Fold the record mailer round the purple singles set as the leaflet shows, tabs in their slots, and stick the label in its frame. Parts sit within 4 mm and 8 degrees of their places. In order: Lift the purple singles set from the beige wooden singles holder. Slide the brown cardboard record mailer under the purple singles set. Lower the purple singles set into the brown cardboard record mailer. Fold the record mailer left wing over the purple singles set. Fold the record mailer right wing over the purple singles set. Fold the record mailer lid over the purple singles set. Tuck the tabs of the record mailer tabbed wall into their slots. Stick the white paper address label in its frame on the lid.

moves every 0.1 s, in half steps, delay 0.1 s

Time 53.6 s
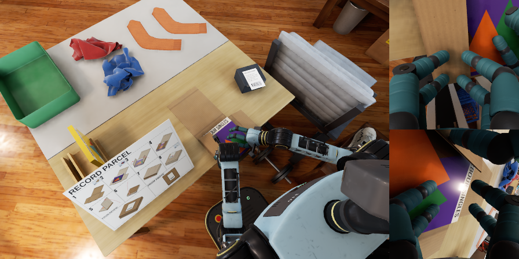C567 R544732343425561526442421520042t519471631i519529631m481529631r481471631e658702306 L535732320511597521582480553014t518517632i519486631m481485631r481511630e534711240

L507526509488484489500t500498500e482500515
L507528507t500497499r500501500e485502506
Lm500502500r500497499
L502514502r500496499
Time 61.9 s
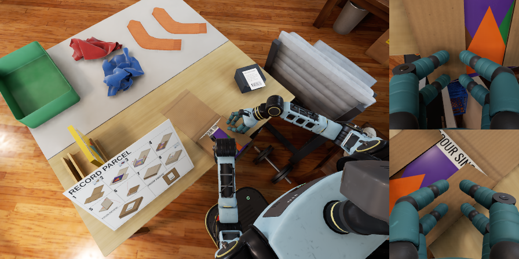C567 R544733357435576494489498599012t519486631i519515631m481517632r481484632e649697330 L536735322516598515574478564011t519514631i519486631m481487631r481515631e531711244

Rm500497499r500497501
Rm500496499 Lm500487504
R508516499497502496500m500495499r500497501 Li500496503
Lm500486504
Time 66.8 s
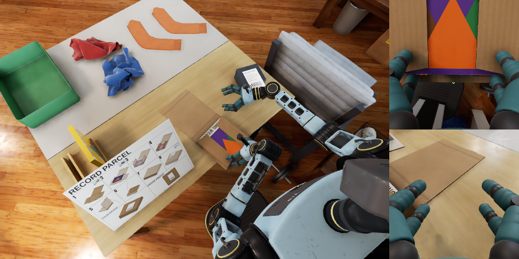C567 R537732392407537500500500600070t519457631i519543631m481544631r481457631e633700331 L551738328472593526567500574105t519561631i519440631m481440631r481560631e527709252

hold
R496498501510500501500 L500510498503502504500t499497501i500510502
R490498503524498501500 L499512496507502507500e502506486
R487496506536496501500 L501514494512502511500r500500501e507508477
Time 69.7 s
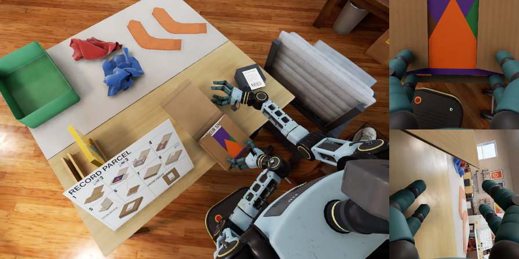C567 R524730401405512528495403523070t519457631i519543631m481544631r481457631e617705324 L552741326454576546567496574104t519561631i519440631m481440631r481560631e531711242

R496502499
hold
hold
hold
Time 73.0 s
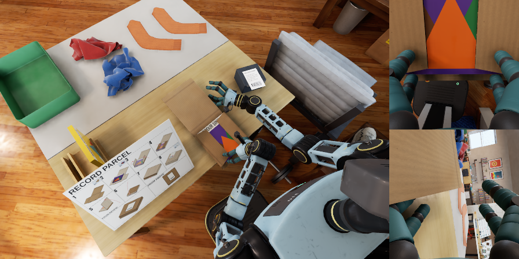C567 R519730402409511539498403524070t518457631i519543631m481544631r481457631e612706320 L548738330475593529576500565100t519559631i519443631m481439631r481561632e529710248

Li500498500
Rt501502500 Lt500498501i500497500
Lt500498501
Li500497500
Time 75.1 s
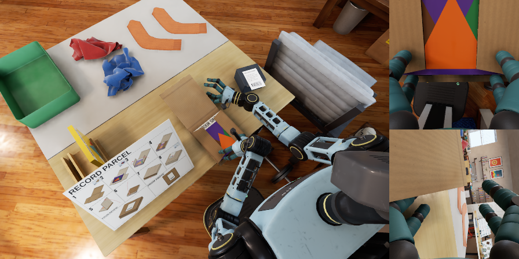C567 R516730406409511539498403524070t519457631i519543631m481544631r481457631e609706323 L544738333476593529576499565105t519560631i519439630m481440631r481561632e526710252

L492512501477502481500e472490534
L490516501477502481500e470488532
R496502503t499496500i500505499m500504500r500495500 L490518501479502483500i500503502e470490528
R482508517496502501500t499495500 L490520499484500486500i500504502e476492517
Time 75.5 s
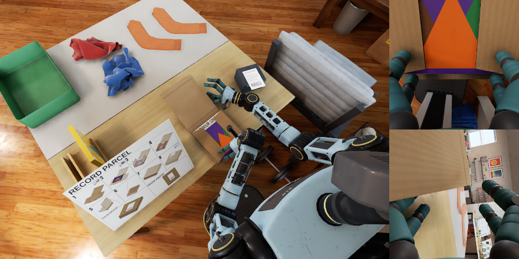C567 R516730406409511540498403524070t519457631i519543631m481544631r481457631e609706323 L544737334484597519576499565106t518560631i519438630m481440631r481560632e523708257

R468514533492506503500t500494500i500506500m500505500r500494500
R463508541486512504500t500492500i500507500m500507500r500492500 L494520497i500505502
R465500541485514506500r500491500 L495520497497502496500
R473486536481510509500t500490500i500509500m500509500r500485499 L495520497i500505502
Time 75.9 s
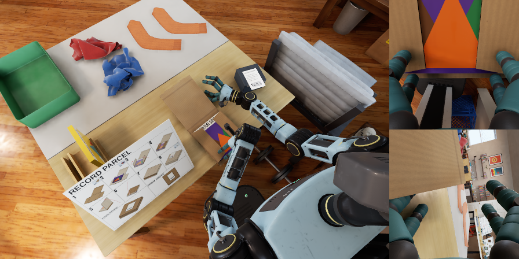C567 R513731410410511542500404527085t518448631i519549631m481549631r481453632e604702327 L543737334490599512575500566106t518561631i519438631m481440631r481560632e521707260

R480472529481506511500t500492500m500507500r500485498
R489462520480500513500r500485498 Li500506502
R495460511482496513500t501499500r500489497 Lt500497501
R501462504482492513500t501502501r500499500 Li500507502
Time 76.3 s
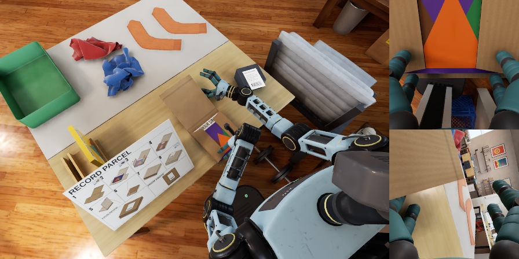C567 R510728415411512544505406535104t518437630i519557631m481556631r481442631e600699331 L543737334490599512575500566106t519561631i519438631m481440631r481560632e521707260

R504464499481490511500t501503501r500504501 Lt499497502
R504462497483486506500t501504501r500506501 Li500508503
R505462493486482504500t500505501 Lt499496502
R505462489488480502500t500506501 Li500508503
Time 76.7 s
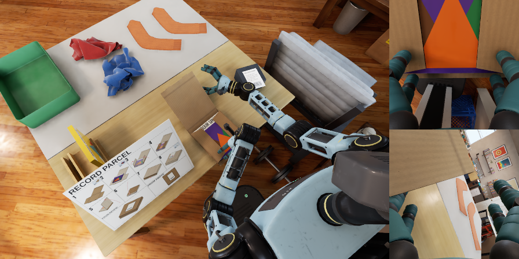C567 R510722416408510537509412546105t519437630i519558631m481558631r481439631e603698333 L543737334490599512575499566106t519561631i519438630m481440631r481560632e521707260

R506462485490478499500t500505501
R503458481495472497500t500504501 Lm500504501r500497501
R505456475501468494500 Lt500494501i500512503m500510502r500491502
R508454469507464493500 Lt500492501i500515503m500513502r500488502
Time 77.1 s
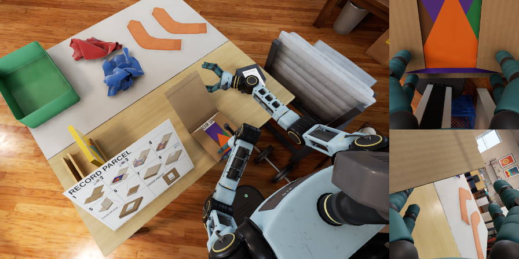C567 R511715413404512525503414551100t519442631i519558631m481558631r481442631e607697337 L543737334490599512575499566106t519561631i519438631m481441631r481560632e521707260

R509454464509462493500 Lt500492502m500510502
R508456458509462491500 Lt499493502i500512503m500503501r500496501
R508458456507462489500 Lt499495501i500510502m500498500r500501499
R508460454505462489500 Lt499496501i500508502m500495499r500504499
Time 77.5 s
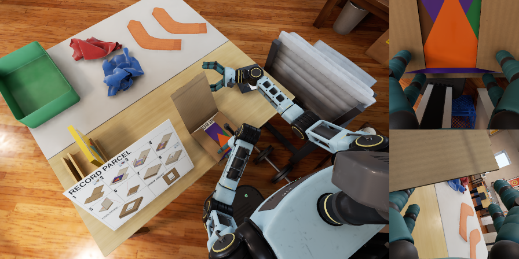C567 R513708407401515505489412546099t518443632i519558631m481558631r481442631e610694341 L543737334490599512575499566106t519560631i519438630m481451633r481550634e521707260

R508464453500462488500t501501500 Li500506502m500494499r500505499
R506470457490468485500 Lt499497501i500506502m500494499r500505499
R503478461477474481500t501500499 Lt499498501i500505502m500495499r500505499
R501484464469478478500 Lm500496499
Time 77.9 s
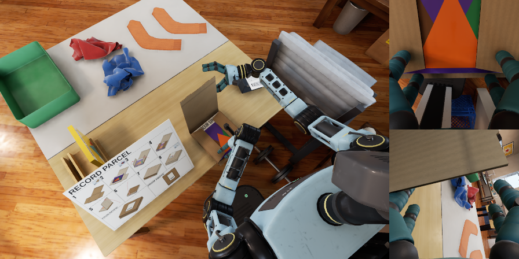C567 R514703401403521487476412541098t519443632i519558631m481558631r481442631e611691345 L543737334490599512575499566106t519560631i519438630m481447633r481553633e521707260

R503488461466480476500
R508490456468482474500t500499500e503478520 Lt500499501i500504502m500497500
R512492452468484474500 Lr500502500
R511496450470492472500t499499500 Lm500498500
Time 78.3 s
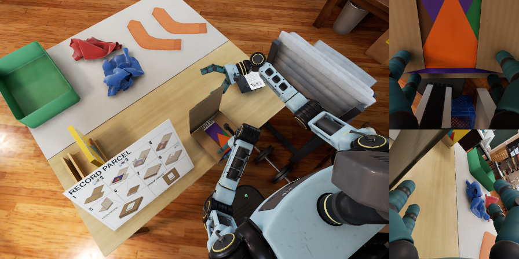C567 R515700393410530469458425552098t519443631i519558631m481558631r481442631e611687349 L543737334490599512575499566107t519560631i519438630m481443632r481557632e521707260

R511500450470498470500t499499500
R511504450471502468500 Lt499497501i500506502m500501500r500498500
R511510448473504465500t500499500 L497520496498502498500t499496501i500508503m500504501r500495501
R513512450473506465500 L497520496505502503500t499495501i500509503m500505501
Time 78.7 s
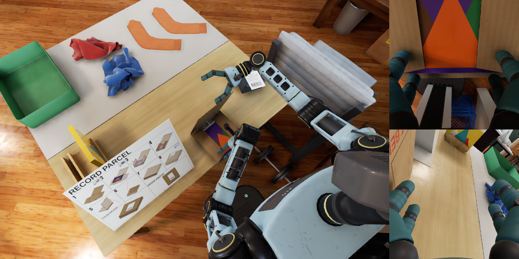C567 R517700385416538461445443562100t518442631i519558631m481558631r481442631e614687349 L543737334490599513575499566107t519561631i519437630m481442632r481559632e521707260

R511514450475508467500 L499520494512502511500m500504501
R508514454475510467500 L499518492516502514500t499496501i500508502m500501500r500499500
R504516457477512467500t500501500i500499500m500499500r500502500 L501518492518502516500t499497501i500506502m500499500r500501500e500512470
R503520461477516467500t500505501i500492501m500492501r500508501 L501516494518502516500m500498499r500502499e511514464
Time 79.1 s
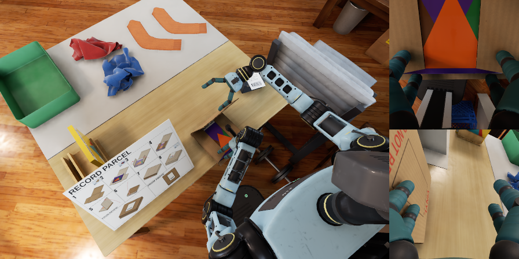C567 R520702377423548458440465571100t519442631i519558631m481558631r481442631e618688349 L543737334485597518575499566107t519560631i519438630m481445633r481554633e520708258

R505524463479522467500t500511502i500483502m500483502r500515502 L501514494521502517500t500498501i500505502r500503499e521514461
R507526465481526464500t500519502i500471501m500471501r500525501 L501512494521502517500m500498499r500503499e525514458
R507528465483528464500t500519500i500473499m500473499r500525499 L499510494521502517500i500504501e525512458
R507530465483530466500t500496498i500508498m500509498r500490498 Lm500498500e524508466
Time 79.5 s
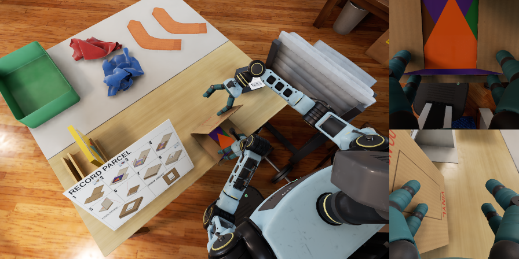C567 R521706371429558460443486581075t519452633i519544633m481543633r481457633e620689348 L543738333475592529575500566106t520560631i519438630m481444632r481557632e523710253

R508530467483530468500r500478497 L497504496r500501500
R505522475489522477500i500520499m500520499r500472497
Rr500478496 Li500502501r500501500
Rr500483496
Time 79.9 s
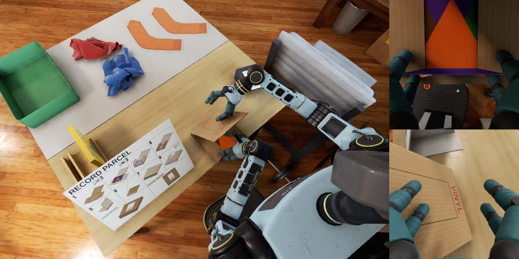C567 R522711366434567466456503590082t519450631i519548632m481549632r481453632e623690347 L543738333471589534575499566105t520561631i519439631m481443632r481558632e526711249

Li500502501
Li500503501m500501500r500499500
Lt499497500i500505501r500497500
Rr500491497 L501498496m500502500e513500492
Rr500492498 L511490492500500500500t499497501m500501500e525500492
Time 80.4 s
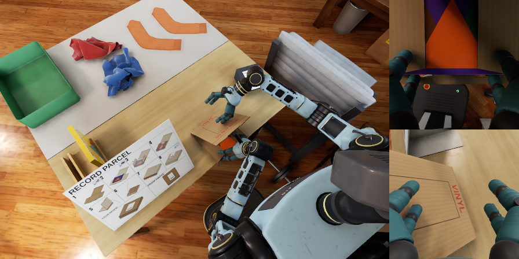C567 R522711366435568466458505591087t519448631i519552631m481551631r481445630e623690347 L543738333471589535575499566105t520561631i519440631m481443632r481558632e526711249

R499502496500500500500 L529480474500498500500t499488502i500518502m500517501r500486502
R501508496r500494499 L551476446497498496500t499475503i500537501m500535500r500467501
R499516496500502498500r500498500 L568474424493500493500t500463499i500554493m500552491r500449493e524502472
R499526496497504496500r500500501 L579472412486500490500t500470496i500544490m500541490r500458490e514500482
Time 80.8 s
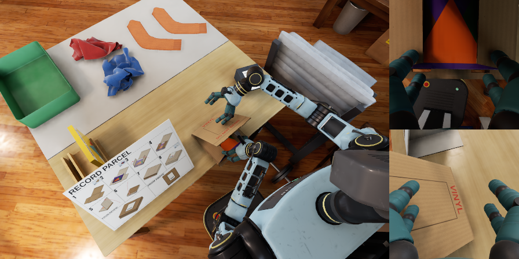C567 R522712366435568466458505591087t519448631i519552631m481552631r481440629e623690347 L547736330471589534575499567080t519550633i519453633m481456633r481545633e530711246

R497536496497506494500r500502501 L566474424486500490500t500508498i500485499m500482499r500516498e503500495
R496544499497506494500r500504501 L540482450t500528500i500460502m500458503r500540502e500500502
R495540497497506494500r500505501 L517492475493500495500r500542503
R497528496r500505501
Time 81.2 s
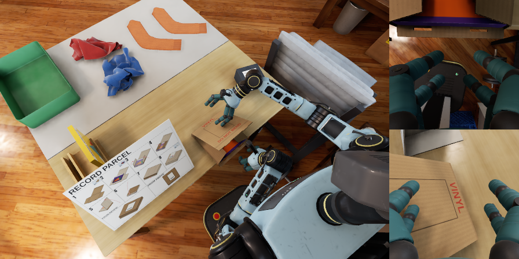C567 R522716365436569466460508591087t519448631i519552631m481552631r481441630e623691346 L558732318475592529574499567037t519532632i519479630m481480630r481521630e532711244

Rr500505501
Rr500505501 Lm500497499
hold
R500498498500500500500r500504501
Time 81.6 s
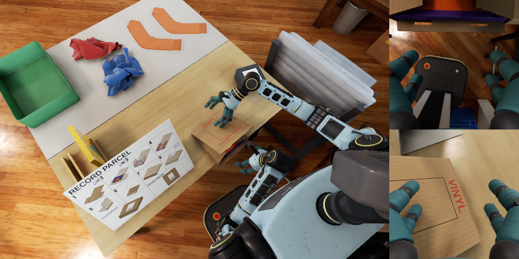C567 R522720365437570466462510592087t519448631i519552631m481552631r481446631e622692346 L559731317477593527574499567090t519554632i519447631m481446631r481554631e532711244

hold
hold
hold
hold
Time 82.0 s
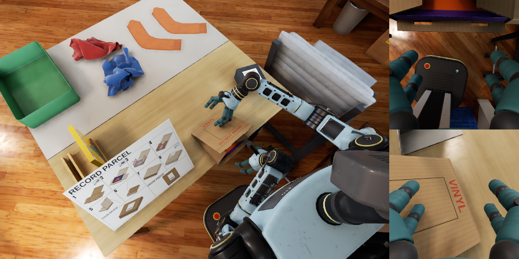C567 R522720365437569466463511592087t519448631i519552631m481552631r481449631e622692346 L559732317477593527574499567091t519554632i519447631m481446631r481554631e532711244

R495518497502502498500 L497502496
R493536495499506494500 L495506493500502500500e504502487
R491548495499508492500 Le504502487
R493550495497508492500
R495548497497506494500r500499500
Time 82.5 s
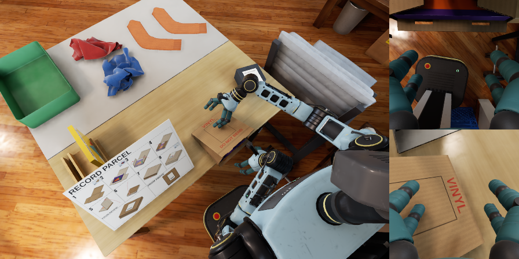C567 R521725365438571467465513593087t519448631i519552631m481552631r481449631e621692345 L558732316477593527575499566091t519554632i519447631m481446631r481554631e532711243

R497546496497506494500
R497540496497506494500 L500500498
R497532496r500502500
R497520496500504498500
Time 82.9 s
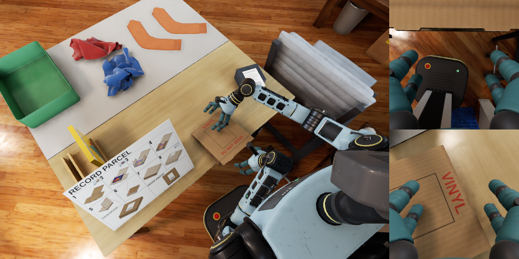C567 R521732365439572467469516594087t519448631i519552631m481552631r481447631e620694344 L558732316477593527575499566091t519554632i519447631m481446631r481554631e533711242

hold
Rr500503501
R498502498
Rr500504501
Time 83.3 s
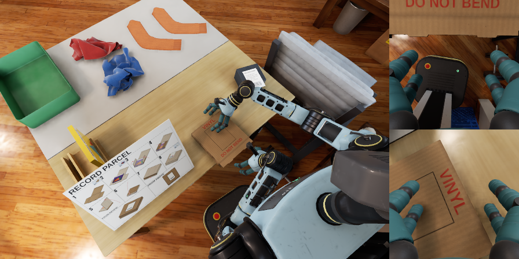C567 R521735365440573467470518594087t519448631i519552631m481552631r481447631e619694343 L558732316477593527575499566091t519554632i519447631m481446631r481554631e533711242

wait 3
Rr500505501 L499498496
hold
hold
Rr500506501 L499500496
hold
hold
R501500494r500506501 L486494512512500511500e499500496
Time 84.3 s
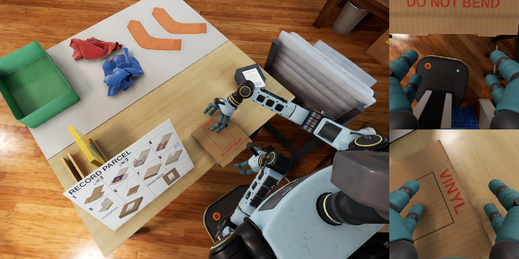C567 R521735365440573467470518594087t519448631i519552631m481552631r481447631e619694343 L558732316477593527575499566091t519554632i519447631m481446631r481554631e532711242

R503500490 L469490526523500521500e497502490
R504500487r500506501 L461488536530500528500e494502487
R504502487 L457488540534500530500e494502483
R505502489 L459498538537500531500e493504477
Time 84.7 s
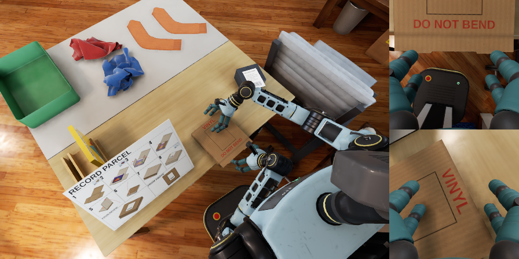C567 R521735364440573467470518594087t519448631i519552631m481552631r481451631e620694343 L554731320467587538575500566091t519554632i519447631m481446631r481554631e532712241

Rr500501501 L464512533534500530500e494504473
R501504494r500499501 L475522524525502523500e498502472
R501504494r500498500 L488528512e505500477
Rr500497500 L495530505e509500479
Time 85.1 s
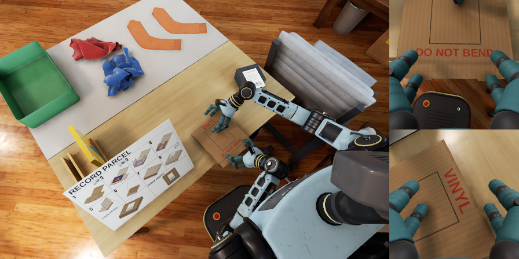C567 R522734363440573467470518594087t519448631i519552631m481552631r481453632e621695342 L548732326455573551575500566091t519554632i519447631m481446631r481554631e532712237

R501504494r500496500 L496534501502500502500e510500483
R503504494r500495500 L492534503e507500489
Rr500494500 L491536505
R505504493r500494499 L487530510m500501501
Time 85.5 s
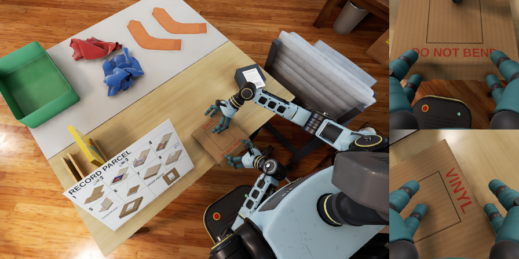C567 R522734362440573467471518594087t519448631i519552631m481552631r481451632e621695342 L548736327454572552575500566091t519554632i519447631m481445630r481555631e533712234

R505502493r500495499 L488524512
R505502491r500496499 L484520514502500502500r500498501
R505502493 L482514515505500503500
R505500493m500494501 L484512512507500507500m500503501r500497501
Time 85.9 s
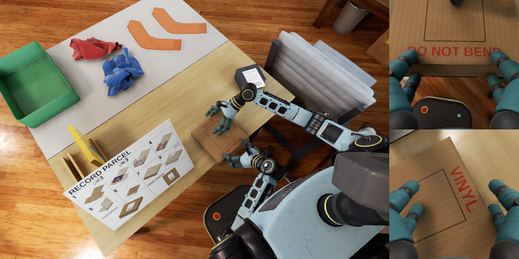C567 R523735362439573468470517594087t519448631i519552631m481557630r481446631e622695342 L547739328454572553575500566091t519554632i519446631m481444631r481556630e533712234

R505500493m500490502r500499500 L486510512509498509500m500504501r500496501
Rm500486503r500501500 L486508512512498511500i500499500
R503502494m500483504 L484506514512496511500m500505502r500495502
Rm500479504r500502500 L482504517r500494502
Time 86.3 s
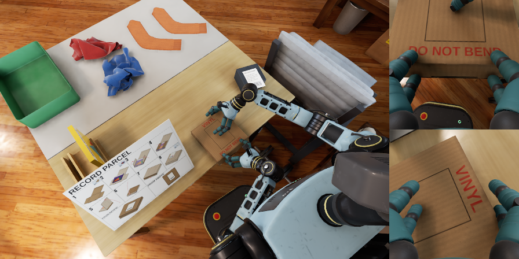C567 R523735361439573468469516594087t519448631i519552631m481565628r481446631e623695342 L546739329452567557576499565091t519554632i519446631m481444631r481557630e532712234

R505502491m500476504r500502500 L480504517
Rm500472504r500502500 L480502519m500506501r500493502
R505502489m500470504 L480502519m500506501
Rm500467504 L480502517i500501500r500492503
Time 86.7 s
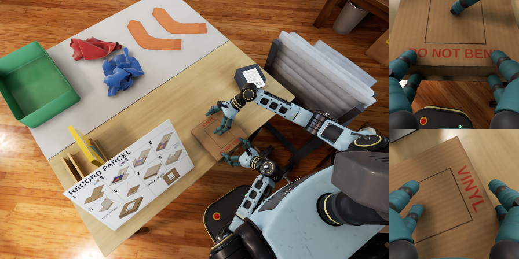C567 R523734361439572467469516594087t519448631i519552631m481566628r481447631e623695342 L545739330451565558576500564093t519554631i519445631m481444631r481557630e531712234

Rm500464504r500503501 Lt499500500m500506501r500492503
Rm500463503 L485502510497494496500r500491503
Rm500460503 L484502512491494491500
Rm500458502r500504501 L484502512486494488500t499499499i500502501
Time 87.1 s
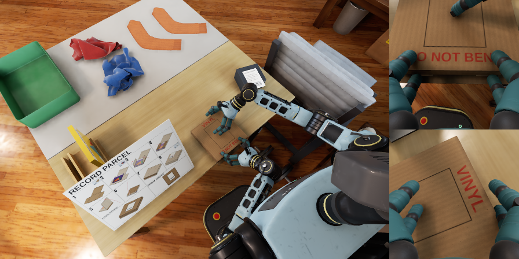C567 R523734361439573467469516594087t519448631i519552631m481564628r481447631e623695342 L544739331452567557577500564093t519555631i519445631m481446631r481556631e531712235

Rm500456502 L484504514486494486500r500490502
Rm500454501 L484506514484494486500
Rm500453500 L484506512486494486500i500503501r500490501e506498525
Rm500451500r500504501 L484506512490494489500t499499501i500504501r500490501
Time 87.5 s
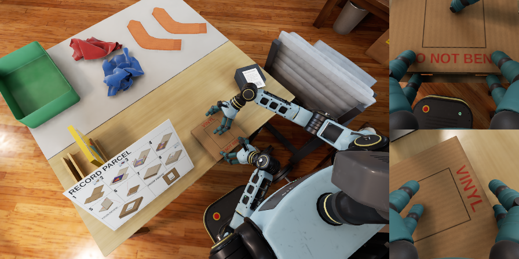C567 R523734362439572467468516594087t519448631i519552631m481563629r481447631e623695342 L544739331458576550577500564094t519554630i519444630m481447632r481555632e533712236

Rm500450499 L483508510i500505501
Rm500449498 Li500506502m500503500
Rm500448498 Lt499499501i500507502
Rr500505501
Rr500505500 Lt499499501i500508502m500502500
hold
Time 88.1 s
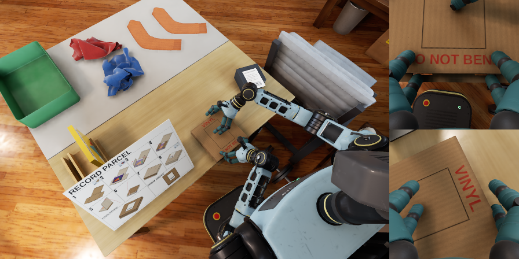C567 R523734362439572468468515594087t519448631i519552631m481560629r481448631e623695342 L544738331461579548577500564095t519554631i519443630m481448631r481554631e533712238

Lt499498501i500509502
L487508508502494502500t499498502m500501501
R504502487 L489504506507494505500i500510503
L490502503509494507500r500492501
Li500510502m500501500
R504502485 Lm500500499
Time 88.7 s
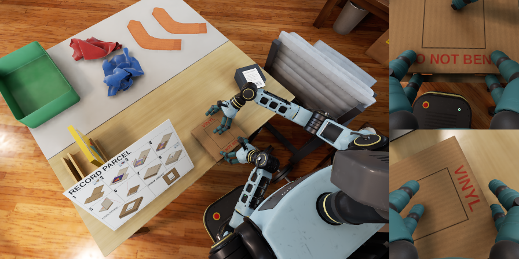C567 R523734362439573468468515594087t519448631i519552631m481558630r481448631e623695342 L544738331459577549577500564093t519554632i519445631m481447632r481553631e533712237

Rr500504501 Lt499499500i500509501
hold
Lt499499499r500493501
Lm500500501r500494501
hold
Lt499500500 B501499500
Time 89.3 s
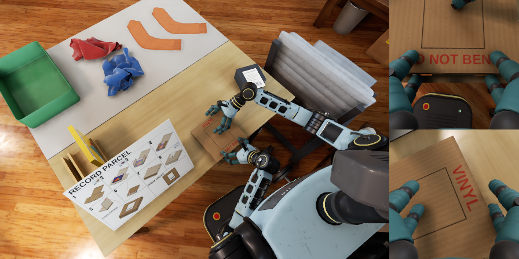C567 R523734362439573468468515594087t519448631i519552631m481556631r481448631e623695342 L544738331459576550577500564090t518553631i519447632m481447631r481553631e533712237

Li500506501m500499501 B501498500
Rr500504501 Li500505500r500495501 B501497500
B501496500
Li500503500r500497501 B502495500
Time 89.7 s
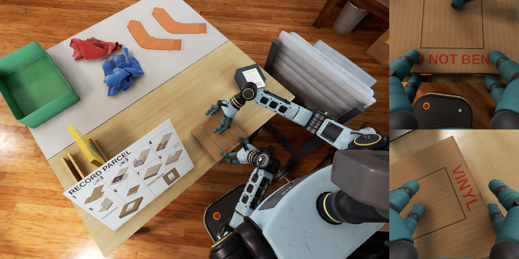C567 R523734363439573468468515594087t519448631i519552631m481555631r481448631e623695343 L545738331459576550577500564087t518552631i519449632m481446631r481552631e533712237

Lt500503499m500501500 B503494500
R507504489 Li500501500r500499501 B503494500
Lt500504499i500501500 B503494500
Li500500501m500503500r500501502 B503493499
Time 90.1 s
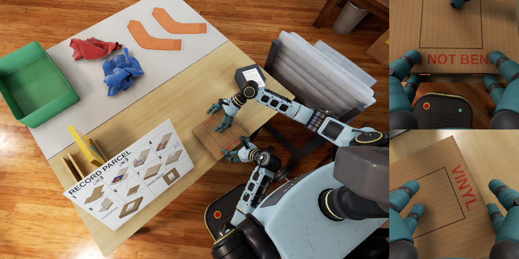C567 R525734365439572468468516594087t519448631i519552631m481554631r481448631e624695345 L546738333459576550577500563088t518553631i519449631m481444631r481550631e534712239

Lt500500501i500500501 B503492499
Li500499500r500503501 B504491500
Lm500504500 B504491500
Li500498500r500504501 B504491500
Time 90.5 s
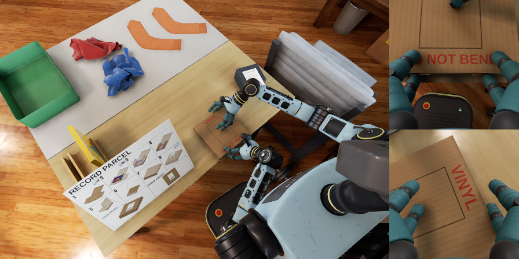C567 R526734367439573468468516594087t519448631i519552631m481554631r481448631e626695348 L548738336460577550578500563090t518555631i519449632m481445631r481550632e536712242

Li500498500r500505501 B504491500
Li500497500m500504501 B504491500
Lr500506500 B504490500
Li500496499 B504490500
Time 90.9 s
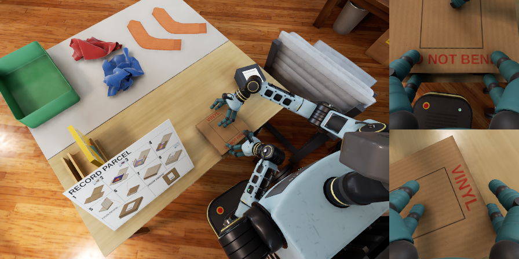C567 R529734372439573467468515594087t519448631i519552631m481554631r481448631e629695352 L551738340460577550578499563089t518554632i519449632m481446631r481551632e539712246

Lr500506499 B504490500
B504491500
Rr500503500 Li500501500m500501501 B504491500
Li500501500r500506499 B504491500
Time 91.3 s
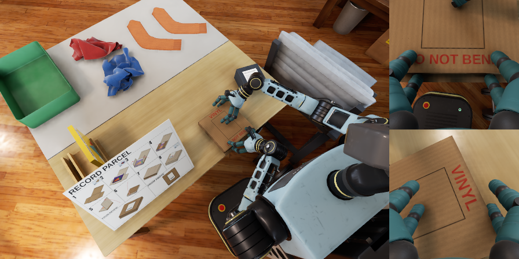C567 R532734376439573468468515594087t519448631i519552631m481554631r481448631e632695355 L554738344459577550577500564093t518554632i519445631m481447631r481553632e542712250

Rm500456496 Lm500501501 B504491500
Lr500507498 B504491500
B504491500
Lt500500499m500501500r500508498 B503492500
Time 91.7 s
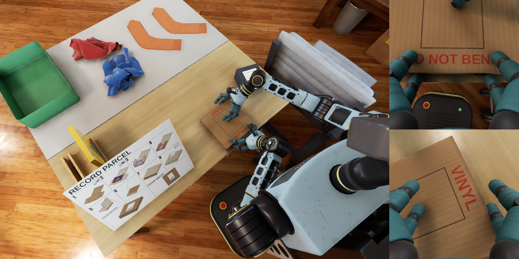C567 R534734379439573468469515594087t519448631i519552631m481554631r481448631e634695359 L556738347459577550577500564092t518554632i519446631m481447631r481552632e544712254

B503493500
B503494500
Rr500502501 Lt500499500m500501501r500509499 B503494500
B502495500
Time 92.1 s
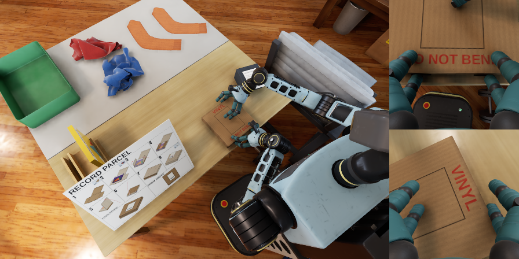C567 R536734382439573468469515594087t519448631i519552631m481554631r481448631e636695362 L558738350459577550577500564092t518555631i519446631m481446631r481552631e546712257

B502496500
Rr500502500 Lr500510499 B501497500
B501497500
Lr500511499
